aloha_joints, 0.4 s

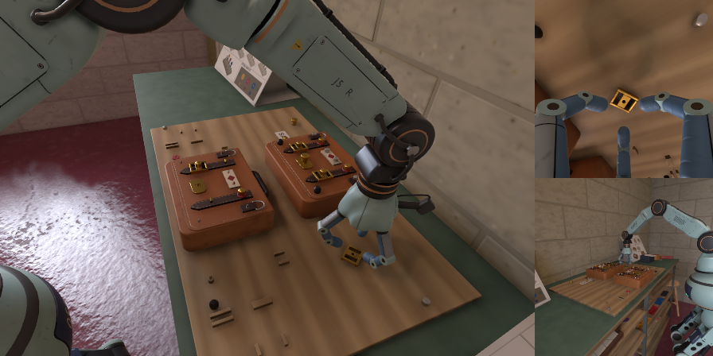R joints 27 44 78 7 51 133, 521 -269 44, 2 3 -100, -96 -28 -2, 48, tips 0 -32 132, 28 15 132, -28 16 133. Torso joints 279. Base. Camera 146 -437 503, 52 58 -63, 76 -65 3
[0.476, 0.767, 1.360, 0.119, 0.894, 2.313, 0.34, 0.000, -0.032, 0.132, 0.028, 0.015, 0.132, -0.028, 0.016, 0.133, 0.279, 0.000, 0.000, 0.000]

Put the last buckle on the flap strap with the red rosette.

[0.489, 0.819, 1.360, 0.186, 0.850, 2.259, 0.34, 0.000, -0.032, 0.132, 0.028, 0.015, 0.132, -0.028, 0.016, 0.133, 0.279, 0.000, 0.000, 0.000]
